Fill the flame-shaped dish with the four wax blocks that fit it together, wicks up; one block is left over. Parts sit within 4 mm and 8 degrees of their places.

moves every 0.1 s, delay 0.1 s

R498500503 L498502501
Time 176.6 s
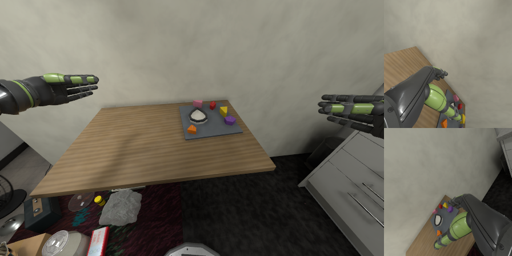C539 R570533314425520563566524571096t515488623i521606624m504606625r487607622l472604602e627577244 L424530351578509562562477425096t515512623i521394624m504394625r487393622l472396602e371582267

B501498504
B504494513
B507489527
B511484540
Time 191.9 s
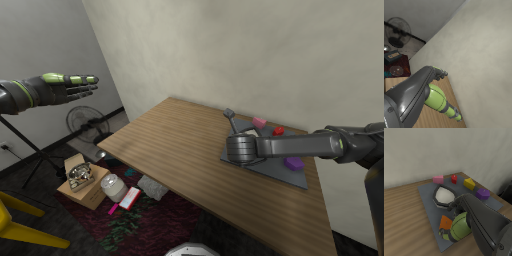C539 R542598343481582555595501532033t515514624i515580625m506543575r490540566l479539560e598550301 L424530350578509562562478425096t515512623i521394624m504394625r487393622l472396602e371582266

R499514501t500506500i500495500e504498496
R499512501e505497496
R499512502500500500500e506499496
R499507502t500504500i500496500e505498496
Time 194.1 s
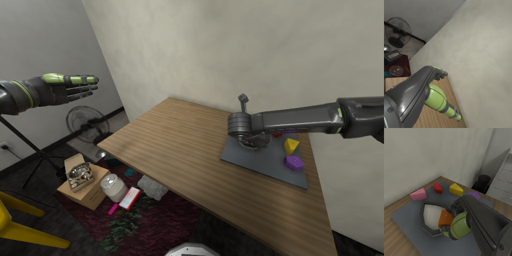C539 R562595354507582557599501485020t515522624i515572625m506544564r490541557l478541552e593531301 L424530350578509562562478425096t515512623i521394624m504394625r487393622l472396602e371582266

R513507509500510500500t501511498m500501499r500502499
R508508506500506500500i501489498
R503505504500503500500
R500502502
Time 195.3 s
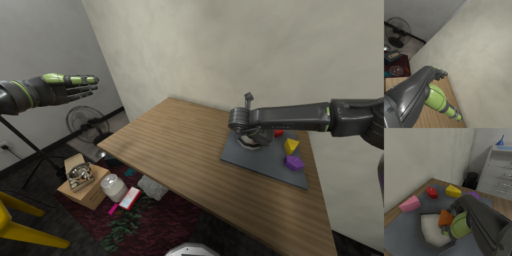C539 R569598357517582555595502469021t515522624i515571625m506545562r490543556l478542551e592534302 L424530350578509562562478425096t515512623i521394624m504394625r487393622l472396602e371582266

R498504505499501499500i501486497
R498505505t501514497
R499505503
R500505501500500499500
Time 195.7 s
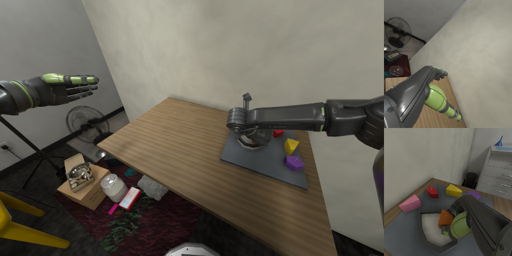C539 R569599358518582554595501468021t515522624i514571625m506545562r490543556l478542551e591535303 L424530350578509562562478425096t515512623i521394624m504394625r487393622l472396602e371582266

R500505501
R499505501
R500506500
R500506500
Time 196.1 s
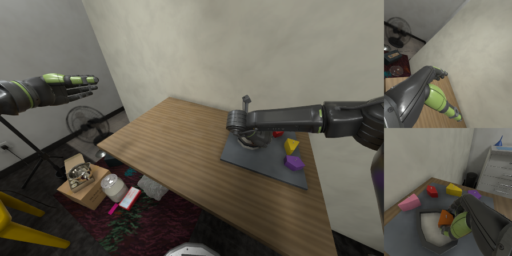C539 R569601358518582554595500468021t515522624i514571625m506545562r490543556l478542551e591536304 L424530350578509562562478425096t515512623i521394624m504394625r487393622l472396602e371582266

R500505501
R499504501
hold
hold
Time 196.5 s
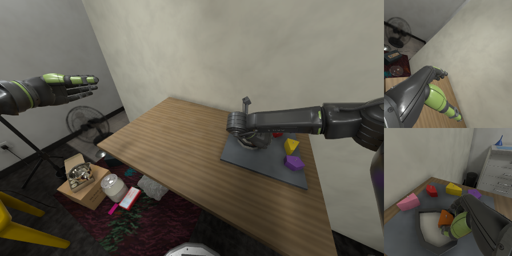C539 R570602358519582555595500468021t515522624i515571625m506545562r490543556l478542551e591537304 L424530350578509562562478425096t515512623i521394624m504394625r487393622l472396602e371582266

hold
hold
R499501501500500500500
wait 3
R499502502t500509498i501492498
Rt500501500i500499500
R499503502t500498500i500502500
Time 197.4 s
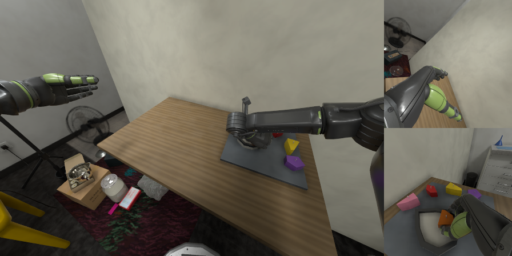C539 R569602358519582555595500468021t515522624i514571625m506545562r490543556l478542551e591537304 L424530350578509562562478425096t515512623i521394624m504394625r487393622l472396602e371582266

R500503502499500501500t500496500i500504500
Rt500497500i500505500
hold
hold
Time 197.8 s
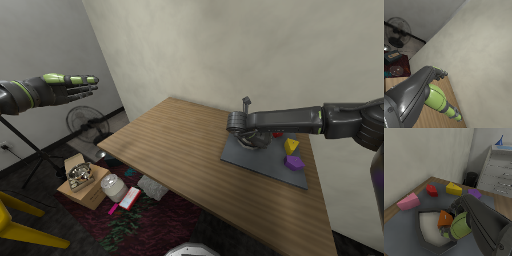C539 R570602358518582554595501468026t514518624i515573625m506545562r490543556l478542551e591537304 L424530350578509562562478425096t515512623i521394624m504394625r487393622l472396602e371582266

Ri499504501
R500500501i499505501
R501493501
R506487504499501500500t500496500i499507500m500499504r500499502l500499501
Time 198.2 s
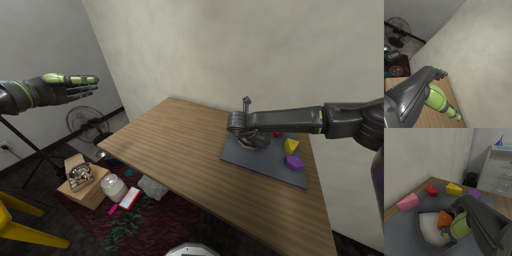C539 R570602358518582554595500468029t514517624i514577626m506545562r490543556l478542551e591536304 L424530350578509562562478425096t515512623i521394624m504394625r487393622l472396602e371582266

R517486511498503501500i500503499m500499506r500498506l500499503
R529490516497505501500t501497500r500499505l500499503
R538495520497507501500i501499500m500500506r500499503l501498506
R542498522496508502500m500500506r500500502l500499503
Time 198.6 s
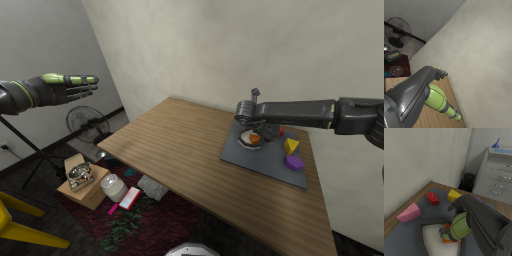C539 R579597362520584550593500462033t515514624i514581625m506544568r490541561l478541554e594534301 L424530350578509562562478425096t515512623i521394624m504394625r487393622l472396602e371582266

R544500522496508502500r500500502l500500503
R542500521497507502500r500500502l500500502
R536501519497506502500m500500501r500500502l501499503
R529502516498505501500r500500502l501499502
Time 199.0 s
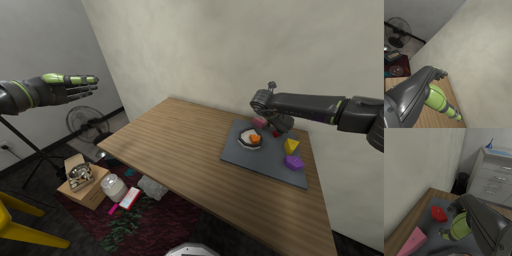C539 R598597371522588543588501452033t515514624i515580626m506544573r490541563l478540558e596536300 L424530350578509562562478425096t515512623i521394624m504394625r487393622l472396602e371582266

R520504512498504501500r500500502
R511504507
R504502504r500499501
Rr500499501
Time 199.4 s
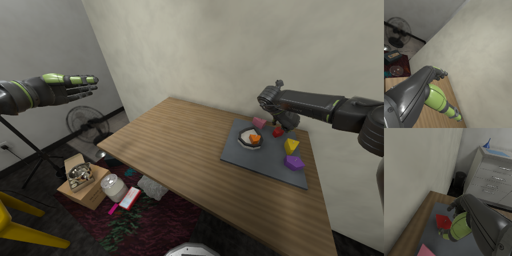C539 R606598375523589539585501448033t515514624i515580626m506544574r490541565l479539559e595539302 L424530350578509562562478425096t515512623i521394624m504394625r487393622l472396602e371583266

hold
hold
hold
R499508504500501499500
R498515505501501498500t500505500i500495500
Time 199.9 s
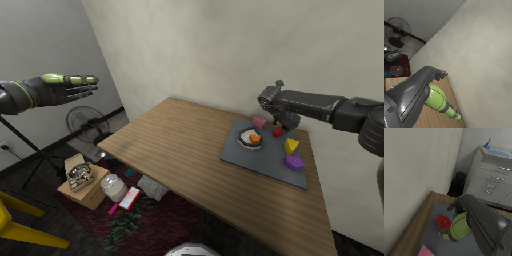C539 R606598375523589540585501448033t515514624i515580626m506544574r490540566l479539559e595539302 L424530350578509562562478425096t515512623i521394624m504394625r487393622l472396602e371583266

R499517504
R499514503i500495500
R499508502t500504500i500494500
Rt500504500i500494500
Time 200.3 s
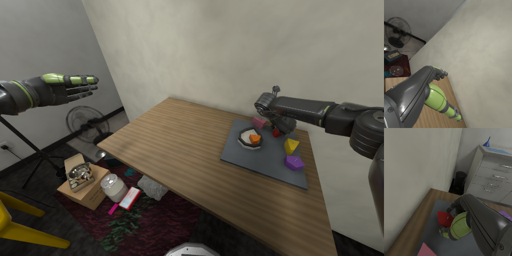C539 R606604375525588540585500447026t515518624i515575626m506544574r490540566l479539559e594542303 L424530350578509562562478425096t515512623i521394624m504394625r487393622l472396602e371583266

Rt500504500i500494500
Rt500504500
Rt500504499i501494499
Rt500509498i501490497m500500497r500501498l500501498
R499500502t501513497i502486496r500500497l501500497
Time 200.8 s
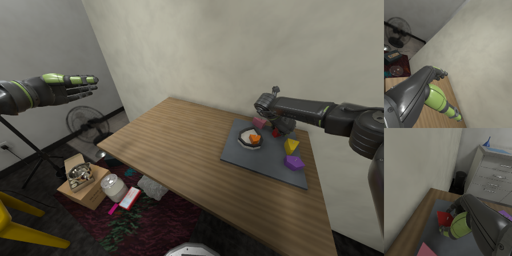C539 R606604375525588540585500447022t515521625i515571626m506544574r490540566l479539559e594543303 L424530350578509562562478425096t515512623i521394624m504394625r487393622l472396602e371582266

R499492501m500500497
R499483501t501514497i501487497m500500497r500500497l501501497
R500477501t501514497m500500497r500500497l501500498
R499475501t501515497m500500497l500500498
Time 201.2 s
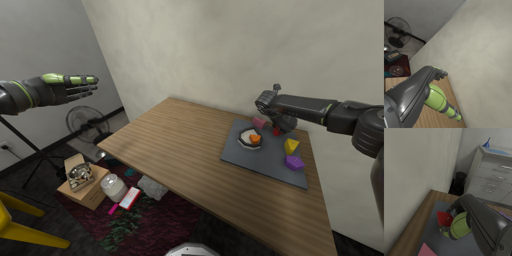C539 R606601375525588540585500447020t515521624i516570625m506544570r490540563l479539556e594541303 L424530350578509562562478425096t515512623i521394624m504394625r487393622l472396602e371582266

R495473500500497500500i502486497m500500497r500500497l500500498
R491473499500493500500m500500497l500500498
R485480497499489500500m500500497r500501497l500501498
R479488495499484499500m500500497l500501498
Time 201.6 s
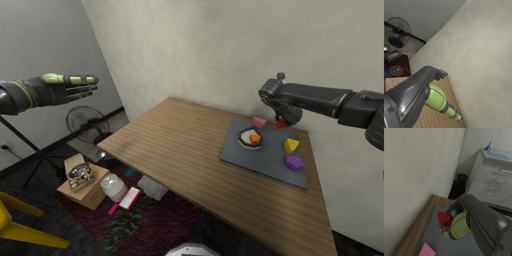C539 R604589375522588542588500452020t515522624i515570625m506544566r490540559l479540554e595535300 L424530350578509562562478425096t515512623i521394624m504394625r487393622l472396602e371583266

R476496494500482499500e520488479
R475500494500482500500m500501498r499501499l500501499
R475502495500481500500
R475502495500481500500
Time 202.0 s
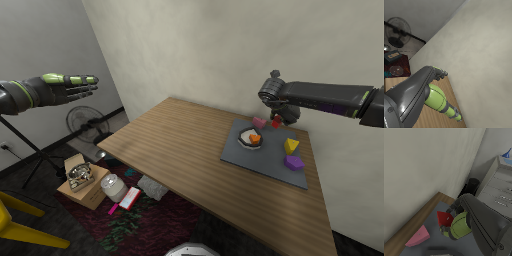C539 R594585372512588546597500475020t515522624i515570625m506544563r490541557l479541552e600530295 L424530350578509562562478425096t515512623i521394624m504394625r487393622l472396602e371583266

R476502494499481500500t502515497r500501499l500501499
R476503495499481500500
R475503495500481500500
R475502495500481500500
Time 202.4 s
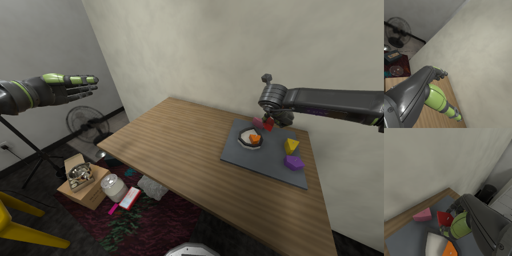C539 R583586369498588547600500505021t515522624i515570625m506545563r490542556l478542551e604529291 L424530350578509562562478425096t515512623i521394624m504394625r487393622l472396602e371582266

R476502495500482500500
R476502495500482500500
R475503495500481500500
R475505495500481500500
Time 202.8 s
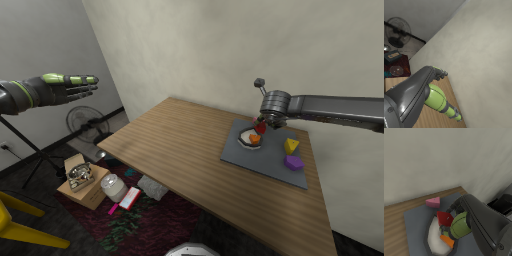C539 R572586365485588545595500532021t516522624i515570625m506545563r490542556l478542551e608530287 L424530350578509562562478425096t515512623i521394624m504394625r487393622l472396602e371582266

R478509496500483499500
R481512497500486499500e511504489
R487515499499490500500e509505491
R493516500e509506492
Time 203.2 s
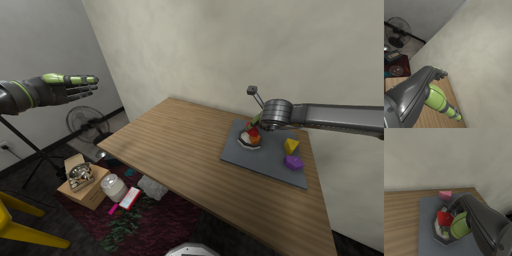C539 R562590363474588540583499555021t516522624i515570625m506545563r490542556l478542551e610531286 L424530350578509562562478425096t515512623i521394624m504394625r487393622l472396602e371583266

R498511501500499500500
R499504501
hold
hold
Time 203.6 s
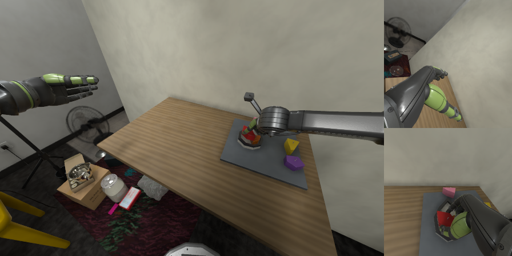C539 R560594362472588538581500559021t516522624i515570625m506545563r490542556l478542551e610533286 L424530350578509562562478425096t515512623i521394624m504394625r487393622l472396602e371583266

hold
R499501502
R498503501499500501500
R497504501498500501500
R498505501
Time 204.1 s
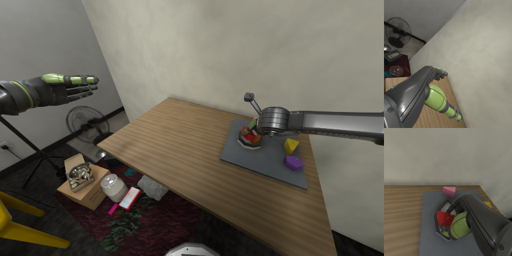C539 R560594362471588538581501559021t516522624i515570625m506545563r490542556l478542551e610533286 L424530350578509562562478425096t515512623i521394624m504394625r487393622l472396602e371583266

R499506501
R500506501
R501505501
R502505501
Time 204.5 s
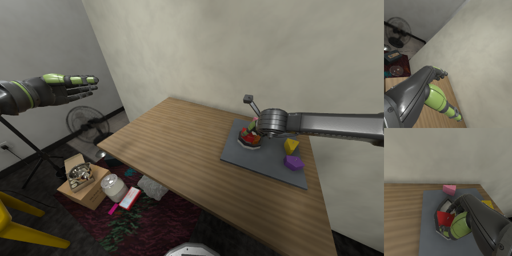C539 R560596362471588537581502559021t516522624i515570625m506545563r490542556l478542551e610534287 L424530350578509562562478425096t515512623i521394624m504394625r487393622l472396602e371583266

R501506501
R500506502
R499506502
R498506502
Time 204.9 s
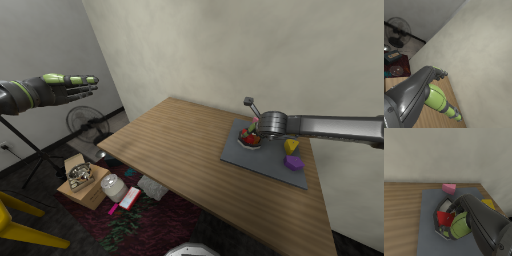C539 R560598362471588537581502559021t516522624i515570625m506545563r490542556l478542551e610535287 L424530350578509562562478425096t515512623i521394624m504394625r487393622l472396602e371583266

R498506501
R499505501
R499505501
hold
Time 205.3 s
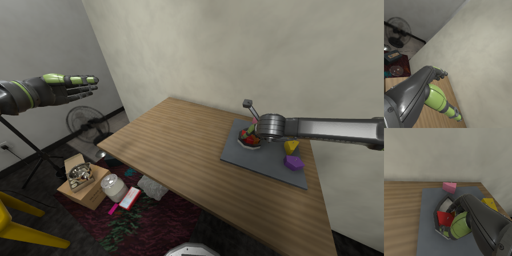C539 R560600362471588537581502559021t516522624i515570625m506545563r490542556l478542551e610536287 L424530350578509562562478425096t515512623i521394624m504394625r487393622l472396602e371583266

hold
R499502502
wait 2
Rt501511498i501489498r500501500
Rt500504499i500496499
Rt500499500i500501500r500499500
Rt500497500i500503500r500499500
Rt500496500i500504500
hold
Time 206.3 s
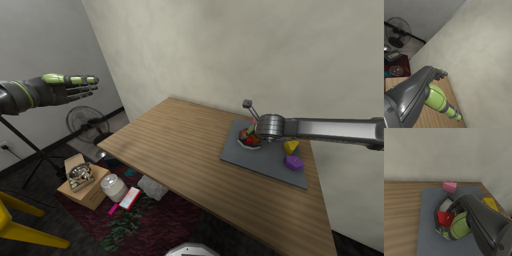C539 R560601362471588537581502559022t516521624i515572625m506545563r490542556l478542551e610536288 L424530350578509562562478425096t515512623i521394624m504394625r487393622l472396602e371583266

Rt500498500i500503500m500499502r500500502l500499501
Rm500499506r500500504l500498504
R499499501r500499503l501497504
R499492501m500500506r500499506l501498505
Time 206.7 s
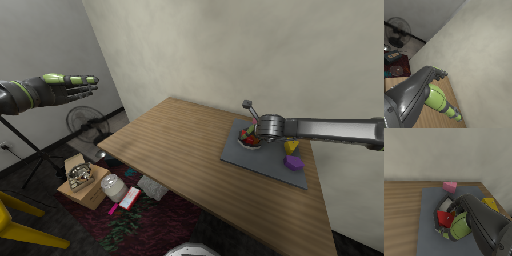C539 R560601362471588537581502559027t516517624i515576625m506544565r490542558l478541552e610536288 L424530350578509562562478425096t515512623i521394624m504394625r487393622l472396602e371583266

R501483502t499501500i500498500m500500507r500499507l501499506
R506476508501499500500t500506499i501494499m500500505r500500505l500500504
R513474515501497501500t500501500i500499500m500500504r500500503l500500503
R525484525502495502500e516500478
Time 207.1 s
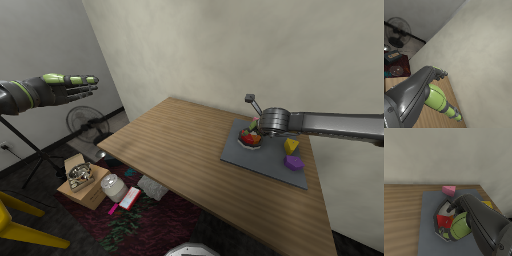C539 R561594363471588538581501559025t515519624i515574625m506544573r490540565l479539559e611534286 L424530350578509562562478425096t515512623i521394624m504394625r487393622l472396602e371583266

R535496534503493502500
R539503539504492503500
R539505539504492503500
R536507536504493502500
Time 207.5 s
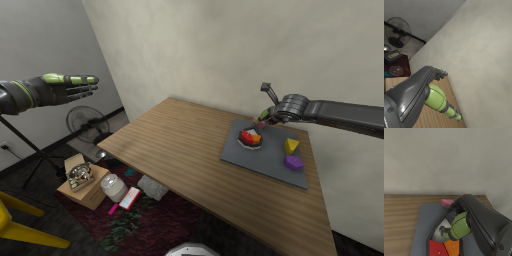C539 R573590374465586537575502566025t515519624i515575625m506544574r490540566l478539560e614535282 L424530350578509562562478425096t515512623i521394624m504394625r487393622l472396602e371582266

R531508531503494502500
R521509522502496502500 L498502501
R512510513502498501500
R505507506
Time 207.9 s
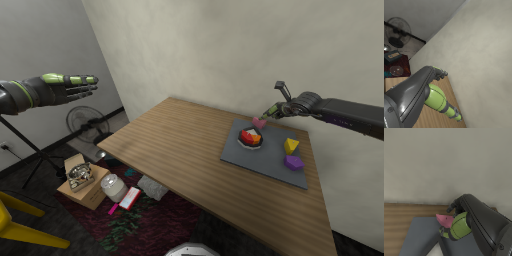C539 R587593389457582537568502573025t515519624i515575625m506544575r490540566l478539560e614540283 L423530350578509562562478425096t515512623i521394624m504394625r487393622l472396602e371583266

R501503503
hold
hold
hold
R499507502
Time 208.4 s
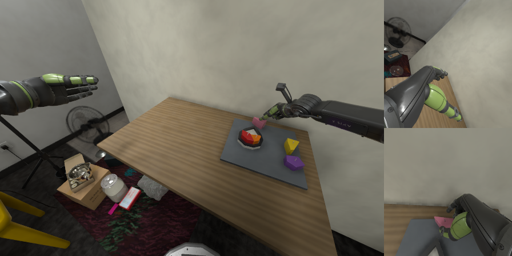C539 R589594390457582538567501574025t515519624i515575625m506544575r490540566l478539560e614541284 L424530350578509562562478425096t515512623i521394624m504394625r487393622l472396602e371583266

R498512503
R498514503e504502495
R499513502t500504500i500495500
R499512502
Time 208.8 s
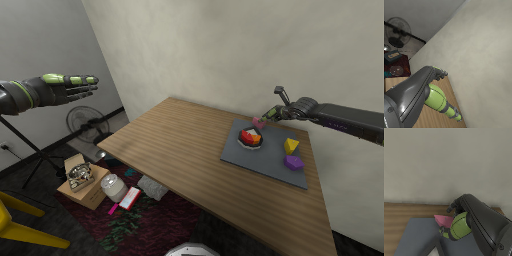C539 R588598390457582538568501574025t515519624i515575625m506544575r490540566l478539560e613542285 L424530350578509562562478425096t515512623i521394624m504394625r487393622l472396602e371583266

R499511502i500495500
R499507502t500504500i500495500
Ri500495500
Rt500504500i500495500
